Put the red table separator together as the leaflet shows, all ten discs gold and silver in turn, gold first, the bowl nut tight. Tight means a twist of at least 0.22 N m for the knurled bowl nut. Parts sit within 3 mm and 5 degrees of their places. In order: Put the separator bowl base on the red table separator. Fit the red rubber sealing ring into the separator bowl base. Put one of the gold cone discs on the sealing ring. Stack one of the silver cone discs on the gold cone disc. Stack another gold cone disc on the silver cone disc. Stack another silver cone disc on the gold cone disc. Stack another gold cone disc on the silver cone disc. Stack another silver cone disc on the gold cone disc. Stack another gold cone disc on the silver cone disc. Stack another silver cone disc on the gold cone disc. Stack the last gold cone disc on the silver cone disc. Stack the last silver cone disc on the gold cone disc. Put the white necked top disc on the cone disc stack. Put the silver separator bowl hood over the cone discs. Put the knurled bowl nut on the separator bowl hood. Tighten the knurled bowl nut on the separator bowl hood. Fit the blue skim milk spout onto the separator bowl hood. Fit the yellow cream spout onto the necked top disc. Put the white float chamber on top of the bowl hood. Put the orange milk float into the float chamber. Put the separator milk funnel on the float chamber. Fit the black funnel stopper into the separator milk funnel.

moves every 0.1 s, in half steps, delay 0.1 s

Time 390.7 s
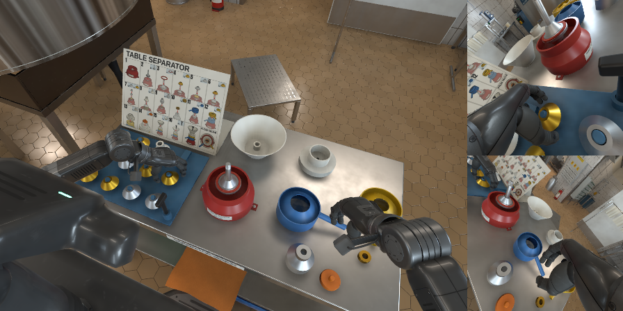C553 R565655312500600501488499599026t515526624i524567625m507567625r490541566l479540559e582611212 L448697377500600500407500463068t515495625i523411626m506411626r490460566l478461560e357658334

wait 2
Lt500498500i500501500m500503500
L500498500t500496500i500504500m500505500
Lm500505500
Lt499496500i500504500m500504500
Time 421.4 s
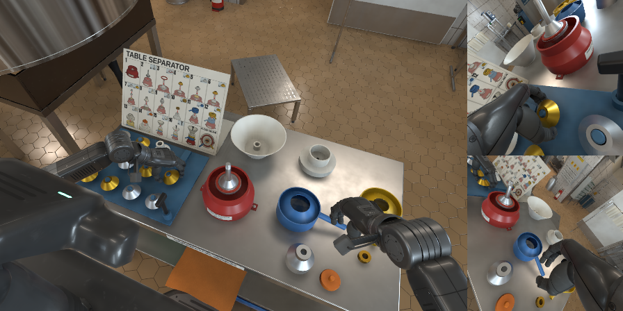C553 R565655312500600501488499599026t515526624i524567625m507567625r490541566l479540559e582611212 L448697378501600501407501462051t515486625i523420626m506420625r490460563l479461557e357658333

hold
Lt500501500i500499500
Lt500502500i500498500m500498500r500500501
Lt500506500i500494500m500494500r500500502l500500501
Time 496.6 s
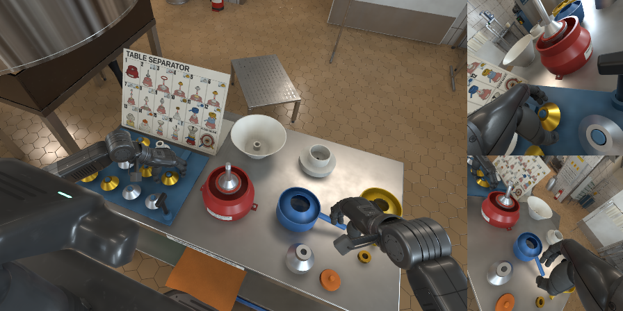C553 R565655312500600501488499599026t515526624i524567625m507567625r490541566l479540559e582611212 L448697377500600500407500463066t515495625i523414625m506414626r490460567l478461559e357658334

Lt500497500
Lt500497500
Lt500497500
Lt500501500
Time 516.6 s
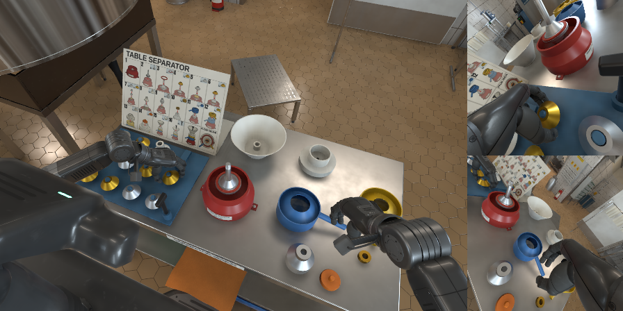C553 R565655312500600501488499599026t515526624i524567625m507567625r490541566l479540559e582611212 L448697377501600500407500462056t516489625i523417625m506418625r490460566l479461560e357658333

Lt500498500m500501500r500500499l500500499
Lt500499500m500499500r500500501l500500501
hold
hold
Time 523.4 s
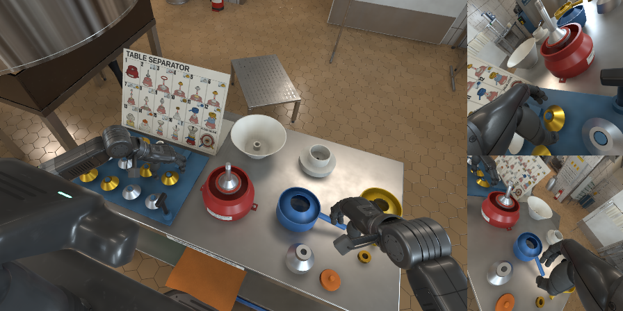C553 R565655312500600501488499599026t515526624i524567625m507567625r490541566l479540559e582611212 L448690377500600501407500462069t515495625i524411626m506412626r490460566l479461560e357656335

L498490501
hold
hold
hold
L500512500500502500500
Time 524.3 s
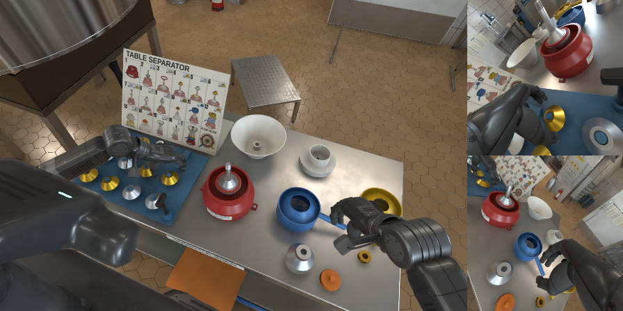C553 R565655312500600501488499599026t515526624i524567625m507567625r490541566l479540559e582611212 L448693378500600500407500463069t515495625i524411626m506412626r490460566l479461560e357657335

L499524498
L500512500
L500504500
hold
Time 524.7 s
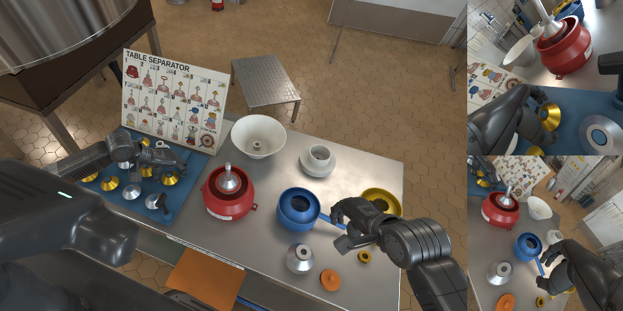C553 R565655312500600501488499599026t515526624i524567625m507567625r490541566l479540559e582611212 L448697378500600501407500463069t515495625i524411626m506412626r490460566l479461560e357658334

hold
Lt500496500i500504500m500505500
L497498499498500501500
Li500504500m500505500
Lt500497500i500504500m500503500
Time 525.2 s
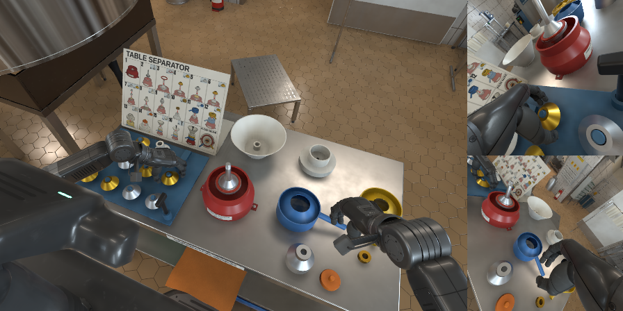C553 R565655312500600501488499599026t515526624i524567625m507567625r490541566l479540559e582611212 L448697377500600500407500463062t515492625i524415626m506416626r490460566l479461560e358658334

Lt500497500i500504500
Lt500497500
Li500501500m500502500l500500499
Li500501500m500503500r500500498l500500498
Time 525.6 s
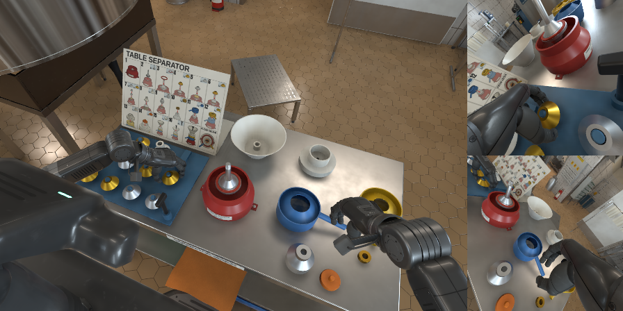C553 R565655312500600501488499599026t515526624i524567625m507567625r490541566l479540559e582611212 L448697377500600500407499463056t515490625i523418626m506418626r490460566l479461560e358658334

Lt500498500
Li500502500m500500499r500500498l501499498
Lt500498500r500499498
hold
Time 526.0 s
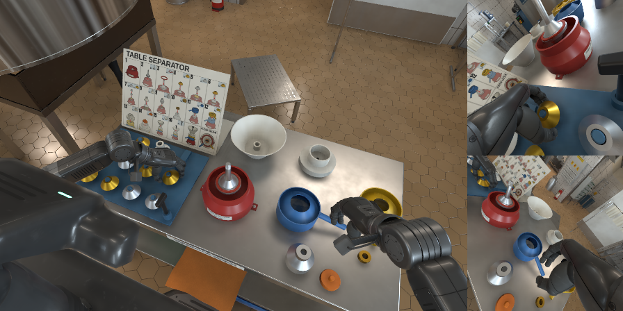C553 R565655312500600501488499599026t515526624i524567625m507567625r490541566l479540559e582611212 L448697377500600500407500463053t515488625i524419626m506420625r490460564l479460557e358658334

hold
hold
Lt500500499i500499500m500499501r500500501
Lt500503500i500496500m500496501l500501501
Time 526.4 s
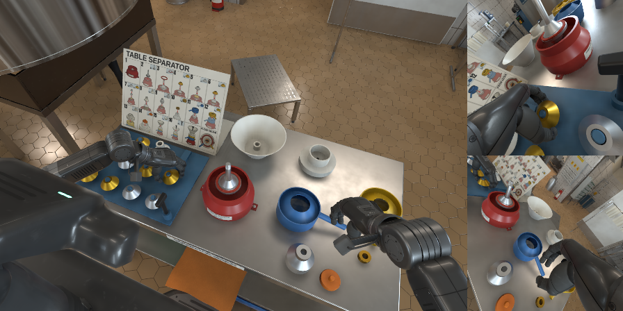C553 R565655312500600501488499599026t515526624i524567625m507567625r490541566l479540559e582611212 L448697377500600500407500463052t515487625i523420626m506420625r490459563l479460557e358658334

Lt500507500i500493500m500493500r499500502l500500502
Lt500507500i500493500m500493500l500500502
Li500495500r500500502l500500502
hold
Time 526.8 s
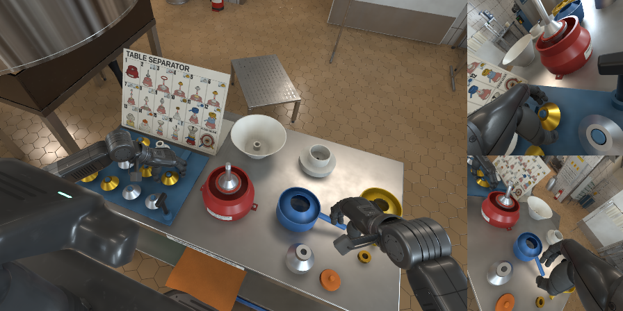C553 R565655312500600501488499599026t515526624i524567625m507567625r490541566l479540559e582611212 L448697377500600500407500463065t515493624i524413626m506413625r490459565l479460559e358658334

Lr500501501
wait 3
Lt500494500i500504500m500505500
hold
Lt500495500i500504500m500505500
Lt500497500i500504500m500503500
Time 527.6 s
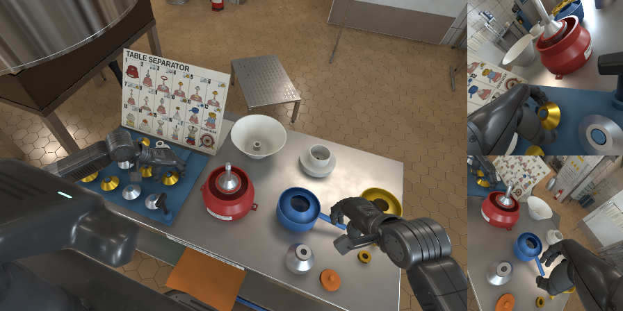C553 R565655312500600501488499599026t515526624i524567625m507567625r490541566l479540559e582611212 L448697377500600500407500463060t515490624i524415626m506416625r490460566l479461560e358658334

Li500501500m500501500l500500499
Lt500497500m500501500r500499498l500500498
Lt500499500i500501500r500499500l500501500
Lt500498500m500502500r500500499l500500499
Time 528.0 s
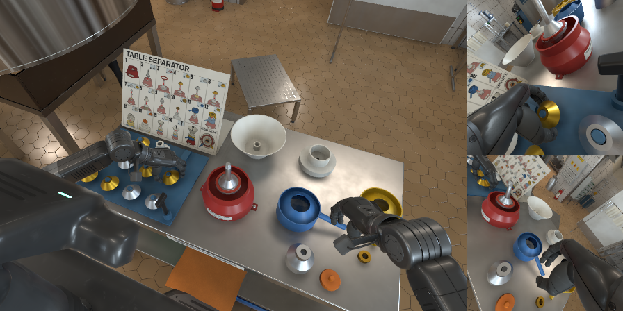C553 R565655312500600501488499599026t515526624i524567625m507567625r490541566l479540559e582611212 L448697377500600500407500463055t515488624i524417626m506418626r490460565l478461559e358658334

Lt499500500i500502500m500501500r500500501l500500501
hold
Lt500501500
Ll501500500
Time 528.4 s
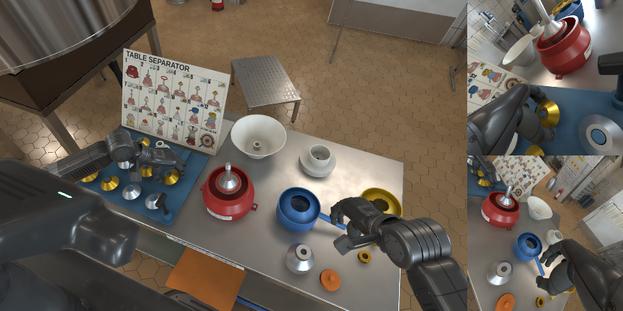C553 R565655312500600501488499599026t515526624i524567625m507567625r490541566l479540559e582611212 L448697377500600500407500463054t515487624i524418626m506419626r490460566l478461560e358658334

hold
hold
Lt500501500i500499500m500499500
Lt500506500i500494500m500493500
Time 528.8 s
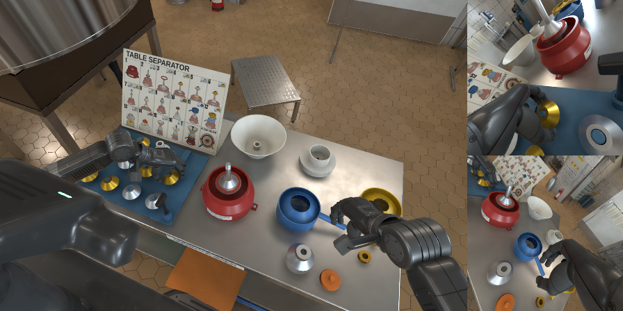C553 R565655312500600501488499599026t515526624i524567625m507567625r490541566l479540559e582611212 L448697377500600500407500463054t515488624i524418626m506419626r490459566l479461559e358658334

Lt500507500i500493500m500492500
hold
hold
hold
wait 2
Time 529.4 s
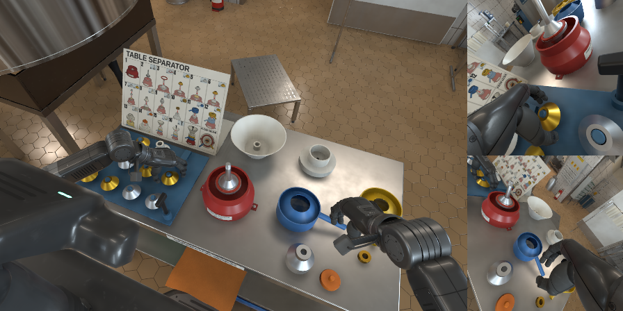C553 R565655312500600501488499599026t515526624i524567625m507567625r490541566l479540559e582611212 L448697377500600500407500463068t515495624i524412626m506411626r490459566l479461559e358658334

L498478501
L500458500
L501450502
L500458500
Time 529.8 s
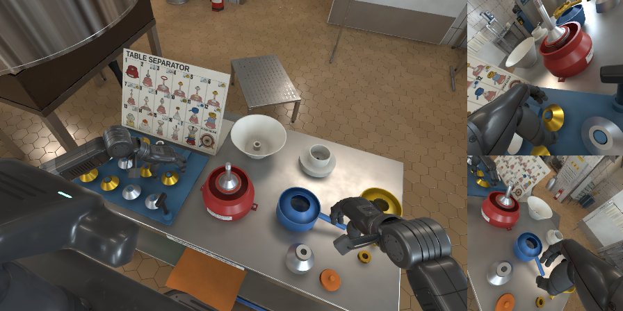C553 R565655312500600501488499599026t515526624i524567625m507567625r490541566l479540559e582611212 L448693378500600500407500463068t515495624i524412626m506411626r490459566l479461559e357657335

L498472501
hold
hold
hold
L500512500
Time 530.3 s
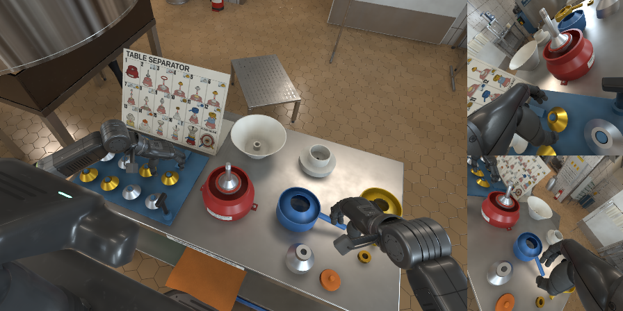C553 R565655312500600501488499599026t515526624i524567625m507567625r490541566l479540559e582611212 L448687378500600500407500463068t515495624i524412626m506411626r490459566l479461559e358655336

L500526500
L500534500499500498500
L500534500
L499532498
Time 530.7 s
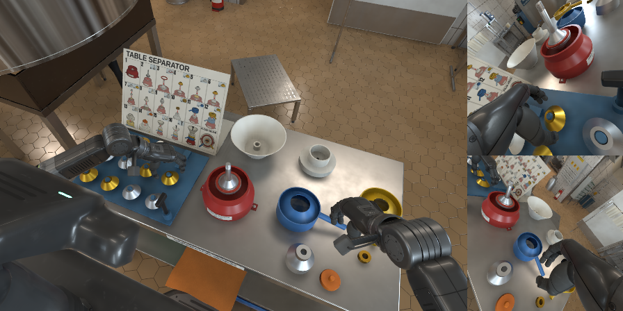C553 R565655312500600501488499599026t515526624i524567625m507567625r490541566l479540559e582611212 L448692378500600500407500463068t515495624i524412626m506411626r490459566l479461559e358657335

L499526498502500499500
L498514501
hold
hold
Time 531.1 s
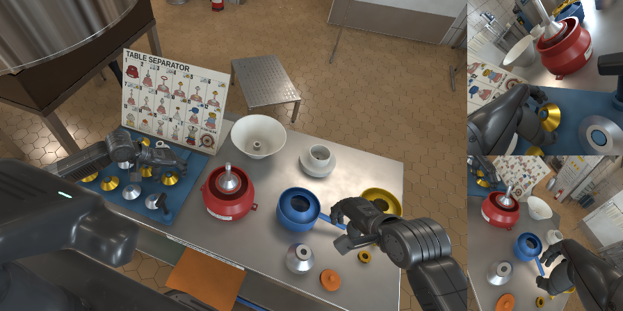C553 R565655312500600501488499599026t515526624i524567625m507567625r490541566l479540559e582611212 L448697377501600500407501463068t515495624i524412626m506411626r490459566l479461559e357658333

hold
Lt500494500i500504500m500505500
L497498499
Lt500494500i500504500m500505500
Li500504500m500504500
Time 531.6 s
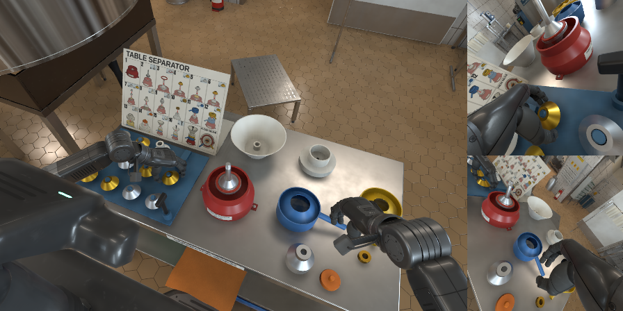C553 R565655312500600501488499599026t515526624i524567625m507567625r490541566l479540559e582611212 L448697378501600500407501463060t515490624i524415626m506415626r490459566l479461559e357658333

Lt500497500i500501500m500501500r500500499
Lt500499500i500501500m500502500r500501500
Lt500498500i500501500
Lt500501500
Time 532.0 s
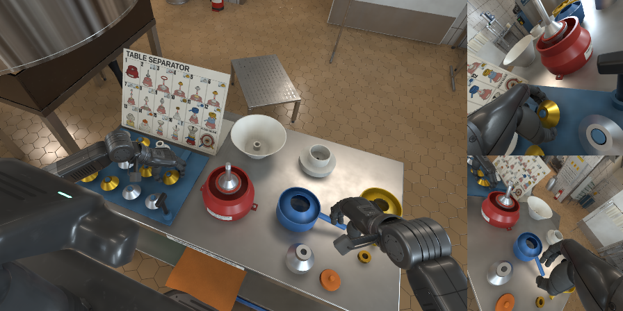C553 R565655312500600501488499599026t515526624i524567625m507567625r490541566l479540559e582611212 L448697378501600500407501463055t515487624i523417626m506418626r490460566l479461559e357658333

hold
Lt500501500r500499500
hold
hold
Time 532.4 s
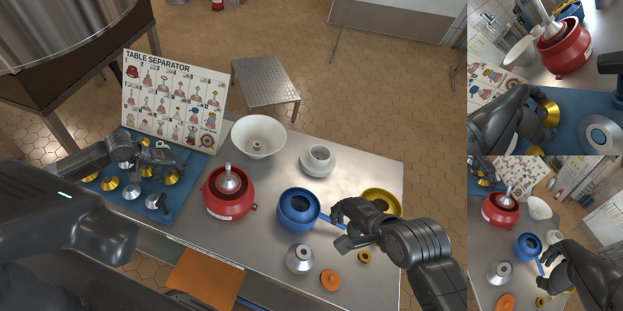C553 R565655312500600501488499599026t515526624i524567625m507567625r490541566l479540559e582611212 L448697378501600500407501463055t515488624i523418626m506419626r490460566l479461559e357658333

Lt500505500i500495500m500494500
Lt500507500i500493500m500492500
hold
hold
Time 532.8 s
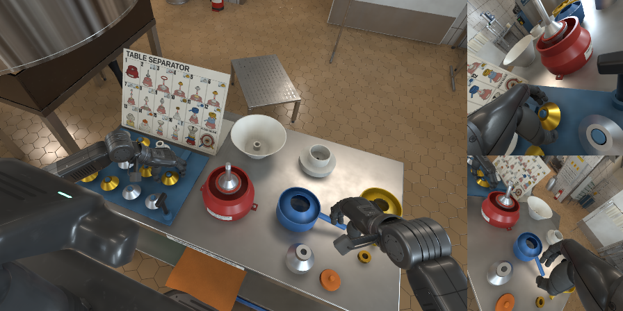C553 R565655312500600501488499599026t515526624i524567625m507567625r490541566l479540559e582611212 L448697378501600500407501463066t515493624i523413626m506412626r490460566l479461559e357658333

hold
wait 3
L500478500
L500458500
L498450501
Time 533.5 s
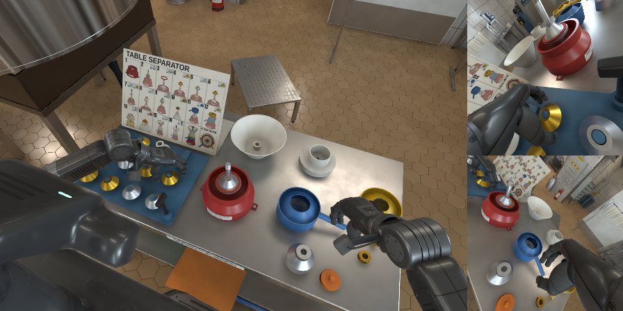C553 R565655312500600501488499599026t515526624i524567625m507567625r490541566l479540559e582611212 L448694377501600500407501463068t515495624i523411626m506411626r490460566l479461559e357658334

L500456500
L500474500
L498490501
L498498501
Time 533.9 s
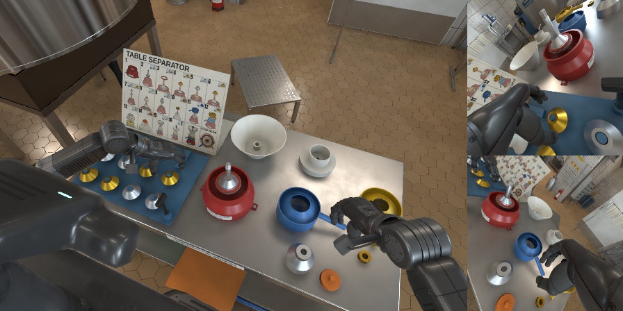C553 R565655312500600501488499599026t515526624i524567625m507567625r490541566l479540559e582611212 L448687377501600500407501463069t515495624i523411626m506411626r490460566l479461559e357655336

hold
L500502500
L500512500
L500524500
L498532501
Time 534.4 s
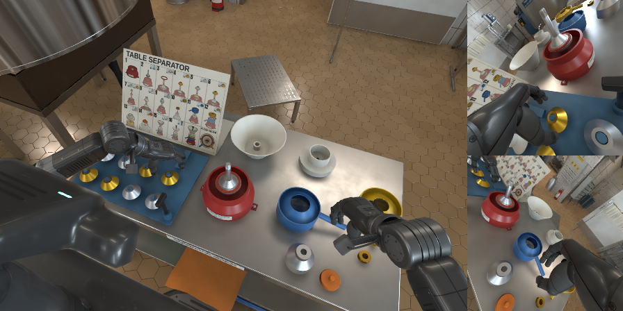C553 R565655312500600501488499599026t515526624i524567625m507567625r490541566l479540559e582611212 L448688378501600500407501463069t515495624i523411626m506411626r490460566l479461559e357655336

L498536501498498501500
L500532500
L499524498
L497512499
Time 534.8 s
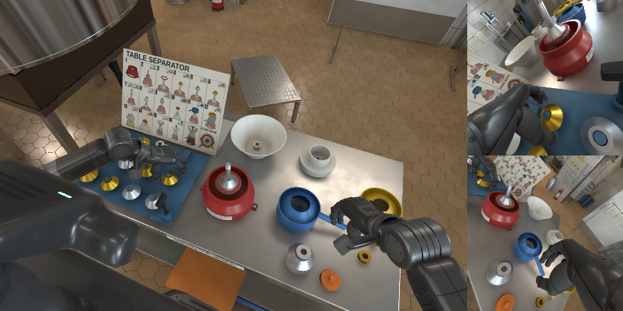C553 R565655312500600501488499599026t515526624i524567625m507567625r490541566l479540559e582611212 L448695378500600499407500462069t515495624i523411626m506411626r490460566l479461559e358658334

L498504501
hold
hold
Lt500496500i500502500m500503500
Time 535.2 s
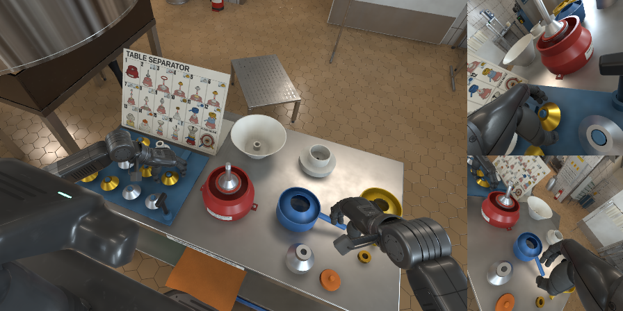C553 R565655312500600501488499599026t515526624i524567625m507567625r490541566l479540559e582611212 L448697378500600499407500462069t515495624i523411626m506411626r490460566l479461559e357658334

L500498500t500494500i500504500m500505500
Lt500494500
Lt500496500i500504500m500505500
Li500504500
Lt500498500i500501500m500502500r500500499
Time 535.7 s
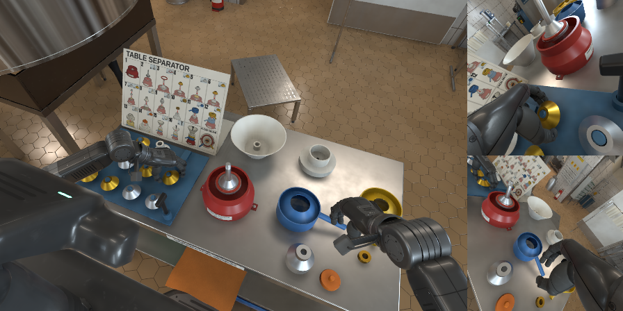C553 R565655312500600501488499599026t515526624i524567625m507567625r490541566l479540559e582611212 L448697378500600499407500462059t515489624i523415626m506416626r490460566l479461559e358658334

Lt500499500i500501500r500501500
Li500501500
hold
hold
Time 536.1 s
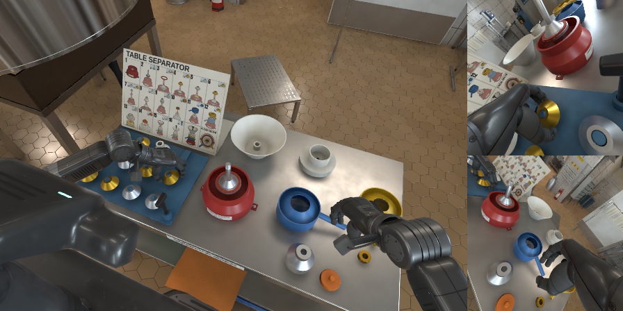C553 R565655312500600501488499599026t515526624i524567625m507567625r490541566l479540559e582611212 L448697378500600499407500462054t515488624i523418626m506418626r490460566l479461559e358658334

Lt500506500i500494500m500494500r500499500
Lt500508500i500493500m500493500
hold
Lt500503500
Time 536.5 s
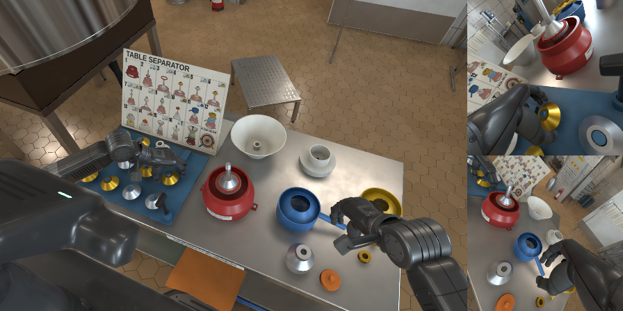C553 R565655312500600501488499599026t515526624i524567625m507567625r490541566l479540559e582611212 L448697378500600499407500462066t515494624i523413626m506412626r490460566l479461559e358658334

hold
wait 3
L500478500
L500456500
L498450501
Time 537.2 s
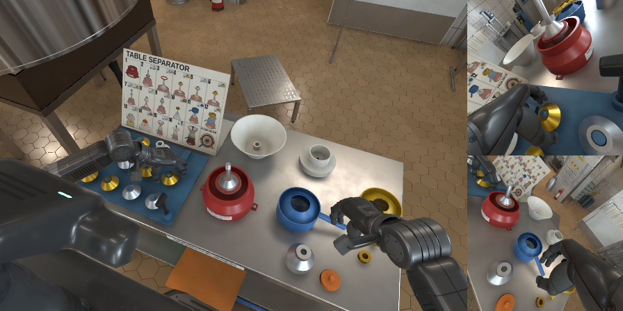C553 R565655312500600501488499599026t515526624i524567625m507567625r490541566l479540559e582611212 L448696377500600499407500462069t515495624i523412626m506411626r490460566l479461559e358658334

L497458499
L498472501
hold
hold
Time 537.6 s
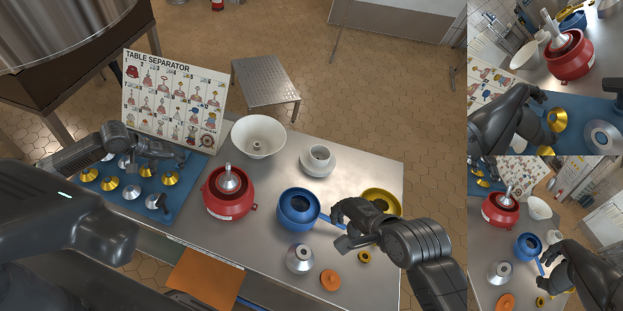C553 R565655312500600501488499599026t515526624i524567625m507567625r490541566l479540559e582611212 L448687378500600500407500462069t515495624i523412626m506411626r490460566l479461559e357655336

hold
L500512500
L500526500
L499536498
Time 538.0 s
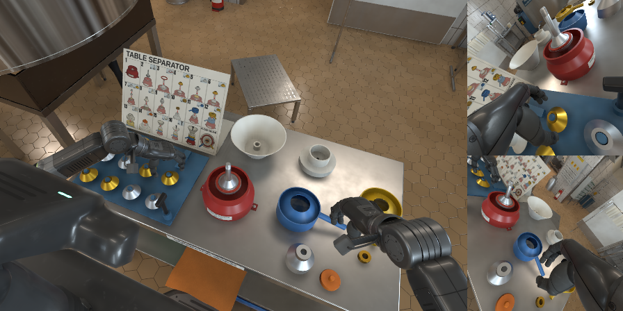C553 R565655312500600501488499599026t515526624i524567625m507567625r490541566l479540559e582611212 L448688378500600500407500462069t515495624i523412626m506411626r490460566l479461559e357655336

L498536501503502501500
L498532501
L499526498
L499514498
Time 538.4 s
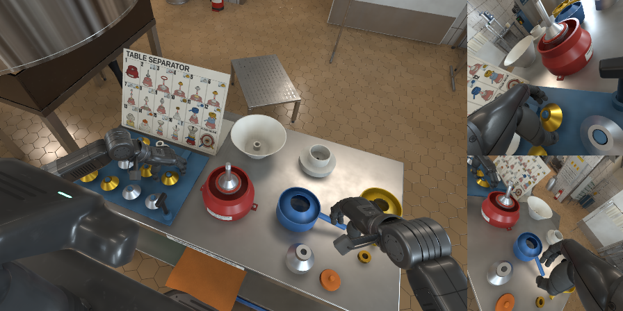C553 R565655312500600501488499599026t515526624i524567625m507567625r490541566l479540559e582611212 L448696378499600500407500463069t515495624i523412626m506411626r490460566l479461559e358658334

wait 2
Lt500497500i500501500m500503500
Lt500495500i500504500m500505500
L499498503t500495500m500505500
Lt500495500i500504500m500505500
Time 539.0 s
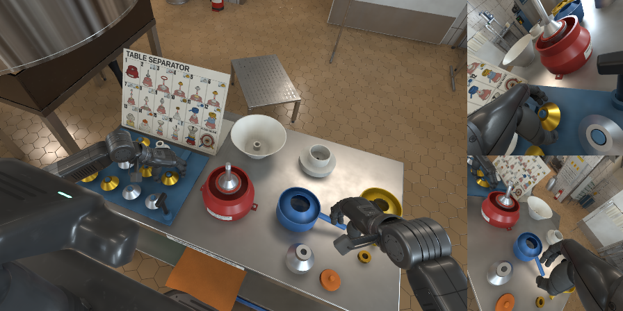C553 R565655312500600501488499599026t515526624i524567625m507567625r490541566l479540559e582611212 L448697377500600501407500463064t515493624i523413626m506414626r490460566l479461559e357658334

Li500504500
Li500501500m500502499r500500499
Li500501500r499500500
Lt500498500i500501500m500501500r500500499
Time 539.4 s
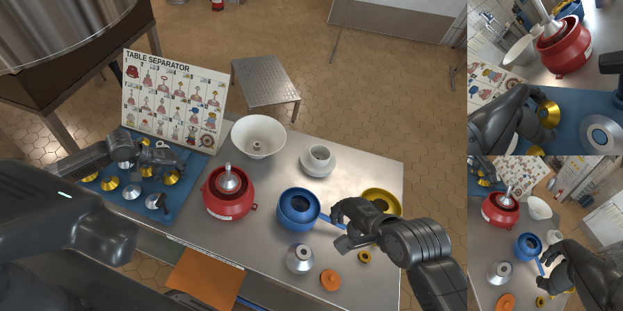C553 R565655312500600501488499599026t515526624i524567625m507567625r490541566l479540559e582611212 L448697378500600501407500463055t515488624i523418626m506419625r490460566l479461559e358658334

Lr500500498l500500499
Lt500499500m501499500r500500501l500500501
Lr500500501l500500501
Lt500501500m500499500
hold
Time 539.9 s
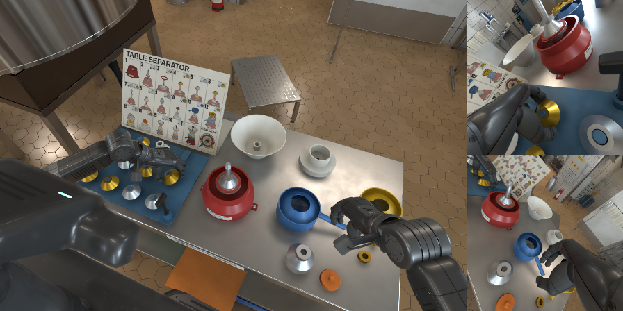C553 R565655312500600501488499599026t515526624i524567625m507567625r490541566l479540559e582611212 L448697378500600501407500463054t515487624i523418626m507419625r490460566l479461560e358658334

Lt500503500i500497500m500497500
Lt500507500i500493500m500493500
Lt500507500
Lm500496500
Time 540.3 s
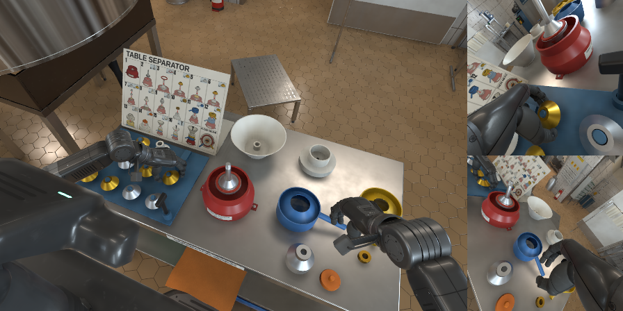C553 R565655312500600501488499599026t515526624i524567625m507567625r490541566l479540559e582611212 L448697378500600501407500463060t515491624i523415626m506415625r490460566l479461560e358658334

hold
hold
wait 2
L499478498
L499458498
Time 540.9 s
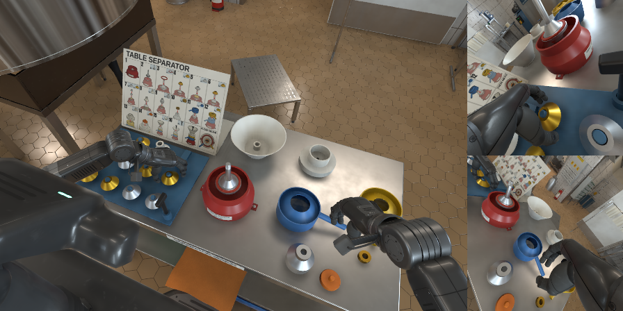C553 R565655312500600501488499599026t515526624i524567625m507567625r490541566l479540559e582611212 L448697378499600500407500463069t515495624i523412626m506411625r490460566l479461560e358658334

L500450500
L500458500
L498474501
hold
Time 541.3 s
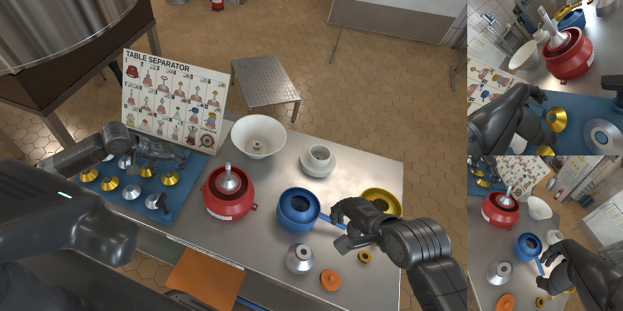C553 R565655312500600501488499599026t515526624i524567625m507567625r490541566l479540559e582611212 L448688378500600501407500463069t515495624i523412626m506411625r490460566l479461560e358656336

hold
hold
L500520500
L500540500499498498500
L499548498
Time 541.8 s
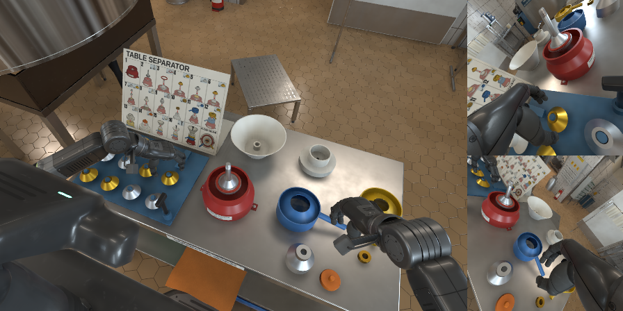C553 R565655312500600501488499599026t515526624i524567625m507567625r490541566l479540559e582611212 L448689378500600501407500463069t515495624i523412626m506411625r490460566l479461560e357656336

L497540499
L497524499
hold
L500500500
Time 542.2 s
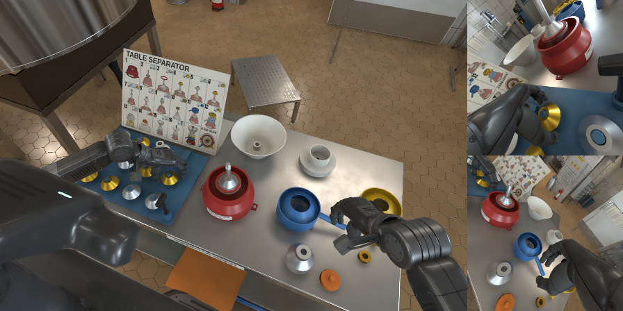C553 R565655312500600501488499599026t515526624i524567625m507567625r490541566l479540559e582611212 L448697377500600500407500462069t515495624i523412626m506411625r490460566l479461560e357658333

L500500500498500501500
hold
hold
Lt500497500i500501500m500503500
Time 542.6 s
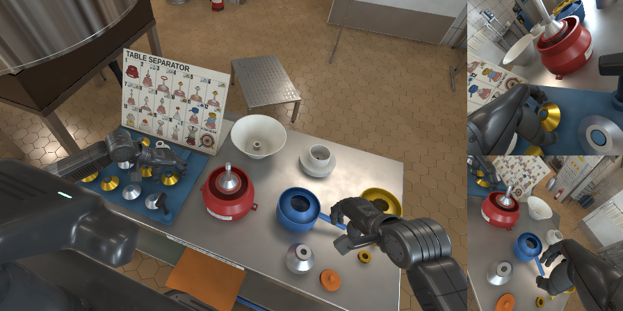C553 R565655312500600501488499599026t515526624i524567625m507567625r490541566l479540559e582611212 L448697377500600499407500462069t515495624i523412626m506411625r490460566l479461560e358658334

Lt500495500i500504500m500505500
L499498503t500495500m500505500
Lt500495500i500504500m500504500
Li500504500m500503500
Li500501500r500500499l500500499
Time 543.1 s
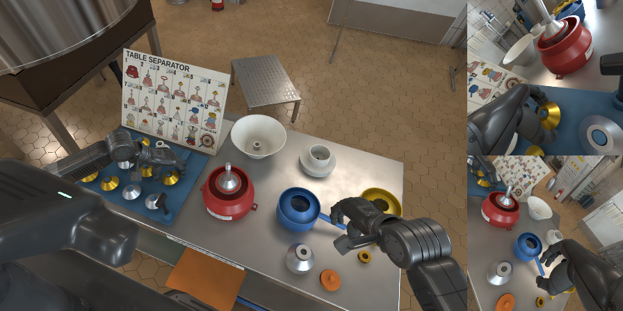C553 R565655312500600501488499599026t515526624i524567625m507567625r490541566l479540559e582611212 L448697378500600499407500462059t515490624i523416626m506417625r490460566l479461560e358658334

Li500501500r499500500
Lt500498500i500501500m500501500r500500499
Lm500501500r500500498l501500499
Lt500499500m500499500r500500501l501500500
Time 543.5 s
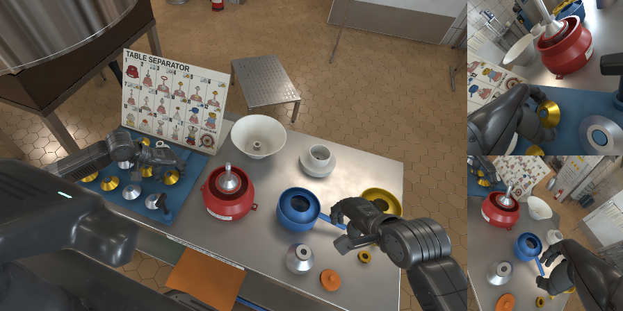C553 R565655312500600501488499599026t515526624i524567625m507567625r490541566l479540559e582611212 L448697378500600499407500462054t515488624i523418626m506419625r490460566l478461559e358658334

Lt500501500m500499500r500500501
Lt500501500l500500501
hold
hold
